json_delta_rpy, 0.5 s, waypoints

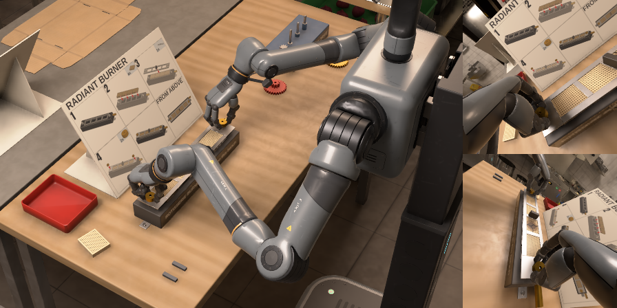R 517 -45 905, 1 -1 -100, 53 85 0, 17, tips 17 28 124, 25 60 124, 6 62 125, -13 42 57. L 540 294 904, 1 -1 -100, -100 9 -1, 18, tips 17 -27 123, 25 -61 124, 6 -62 124, -13 -42 57. Camera -266 1338 2277, 35 -64 -69, -88 -48 0

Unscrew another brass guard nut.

{"right": {"position": {"x": 0.0, "y": -2.1, "z": -0.2}, "rotation": {"roll": 0.0, "pitch": 0.2, "yaw": 54.3}, "grip": 0.03, "thumb": {"thumb_x": 0.9, "thumb_y": 15.6, "thumb_z": -4.2}, "index": {"index_x": -1.0, "index_y": -7.5, "index_z": -1.8}, "middle": {"middle_x": 0.0, "middle_y": -9.1, "middle_z": -3.4}, "ring": {"ring_x": 0.3, "ring_y": -1.0, "ring_z": 0.9}}, "left": {"position": {"x": 1.7, "y": 2.4, "z": 0.0}, "rotation": {"roll": 0.1, "pitch": 0.2, "yaw": 54.8}, "grip": 0.04, "thumb": {"thumb_x": 1.5, "thumb_y": -14.5, "thumb_z": -4.2}, "index": {"index_x": -1.0, "index_y": 7.2, "index_z": -2.3}, "middle": {"middle_x": 0.0, "middle_y": 8.0, "middle_z": -3.2}, "ring": {"ring_x": 0.2, "ring_y": 0.6, "ring_z": 0.5}}}
